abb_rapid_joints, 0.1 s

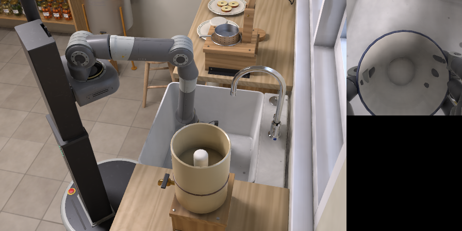R joints 31 89 7 96 24 -43 91, 547 -243 45, 44 -30 -85, -57 -82 0, 93, tips 0 -60 175, 30 53 177, 0 56 178, -30 46 177. Torso joints 868. Camera -226 -1270 1520, 33 64 -70, 86 -51 -6
MoveAbsJ [30.7,88.9,6.7,95.5,24.3,-43.4,90.6], vmax, fine, tool0;
g_MoveTo 93.3;
Set_thumb [0.0,-60.2,175.3];
Set_index [30.3,53.0,177.3];
Set_middle [0.0,56.3,177.7];
Set_ring [-30.3,46.1,177.3];
Set_torso [867.6];

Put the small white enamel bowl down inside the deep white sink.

MoveAbsJ [30.9,89.3,6.7,95.3,24.1,-43.5,90.8], vmax, fine, tool0;
g_MoveTo 79.8;
Set_thumb [0.0,-61.3,175.3];
Set_index [30.3,52.0,177.3];
Set_middle [0.0,56.3,178.7];
Set_ring [-30.3,46.1,178.3];
